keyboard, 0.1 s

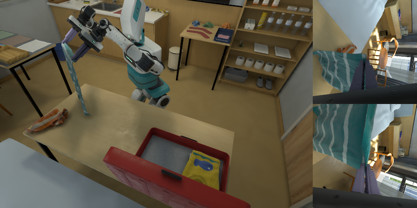R -587 489 1089, -62 60 -51, -50 -80 -32, 4. L -451 489 878, -71 60 -36, -51 -80 -32, 4. Base. Camera 968, 2 69 73, 100 -3 0

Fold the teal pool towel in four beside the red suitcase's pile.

R> r6 s2 k1 j1 x2 L> r5 s2 j1 x4
